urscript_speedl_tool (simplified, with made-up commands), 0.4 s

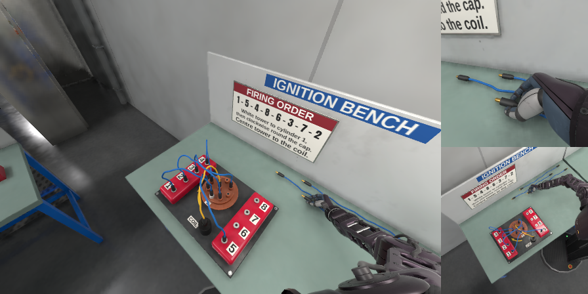R 415 737 375, -49 74 45, 68 0 73, 7, tips 13 25 104, 13 53 106, 5 36 63, -8 34 55, -18 33 50. Base. Camera 1569, 0 71 70, 100 0 0

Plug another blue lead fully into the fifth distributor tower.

speedl(in_tool([0.000, 0.000, 0.000, 0.00, 0.00, 0.00]), a=5)
rq_move(255)
set_thumb([0.002, 0.023, -0.009])
set_index([0.006, -0.027, -0.010])
set_middle([0.000, 0.000, 0.000])
set_ring([0.000, 0.000, -0.003])
set_little([0.000, 0.000, -0.003])
set_base([0.000, 0.000, 0.000])
